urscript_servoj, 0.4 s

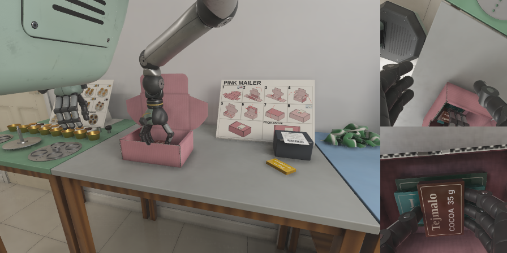R joints 88 2 -116 74 -64 4 79, 541 9 829, 1 0 -100, 9 100 0, 53, tips 0 -37 145, 23 34 147, 0 34 147, -23 34 147. L joints 108 55 -118 124 -68 3 -7, 429 243 950, -1 -10 -99, 96 28 -4, 85, tips 0 52 145, 23 -50 147, 0 -51 147, -23 -51 147. Torso joints 774. Base. Camera -110 -255 1121, 93 19 -31, 19 -98 -2
servoj([1.5289, 0.0384, -2.0269, 1.2877, -1.1117, 0.0756, 1.3707]) # right
rq_move(147) # right
set_thumb([0.000, -0.037, 0.145]) # right
set_index([0.023, 0.034, 0.147]) # right
set_middle([0.000, 0.034, 0.147]) # right
set_ring([-0.023, 0.034, 0.147]) # right
servoj([1.8807, 0.9640, -2.0656, 2.1640, -1.1836, 0.0588, -0.1191]) # left
rq_move(83) # left
set_thumb([0.000, 0.052, 0.145]) # left
set_index([0.023, -0.050, 0.147]) # left
set_middle([0.000, -0.051, 0.147]) # left
set_ring([-0.023, -0.051, 0.147]) # left
set_torso([0.774])
set_base([0.000, 0.000, 0.0000])

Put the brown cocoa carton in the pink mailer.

servoj([1.5274, 0.0361, -2.0277, 1.2858, -1.1119, 0.0740, 1.3718]) # right
rq_move(107) # right
set_thumb([0.000, -0.048, 0.145]) # right
set_index([0.023, 0.046, 0.147]) # right
set_middle([0.000, 0.047, 0.147]) # right
set_ring([-0.023, 0.045, 0.147]) # right
rq_move(84) # left
set_thumb([0.000, 0.051, 0.145]) # left
set_middle([0.000, -0.050, 0.147]) # left
set_ring([-0.023, -0.050, 0.147]) # left
